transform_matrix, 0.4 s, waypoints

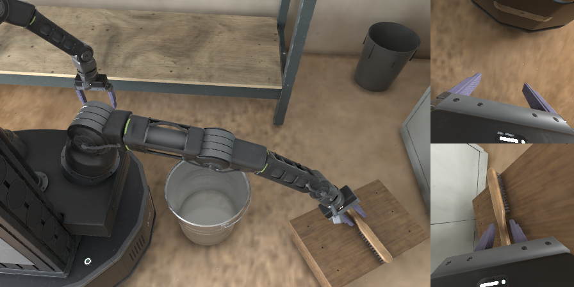R 42 -981 186, -1 -69 -72, -37 67 -64, 39. L 461 -10 212, 0 0 -100, 0 100 0, 110. Camera -469 -527 1219, 60 3 -80, 6 -100 2
right matrix: -0.930 -0.366 -0.014 0.042 -0.255 0.673 -0.694 -0.981 0.264 -0.642 -0.720 0.186; gripper: 0.039
left matrix: -1.000 -0.001 -0.002 0.461 -0.001 1.000 0.002 -0.010 0.002 0.002 -1.000 0.212; gripper: 0.110

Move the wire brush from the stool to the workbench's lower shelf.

right matrix: -0.930 -0.366 -0.014 0.042 -0.255 0.673 -0.694 -0.981 0.263 -0.642 -0.720 0.185; gripper: 0.000
left matrix: -1.000 -0.001 -0.001 0.461 -0.001 1.000 0.001 -0.010 0.001 0.001 -1.000 0.212
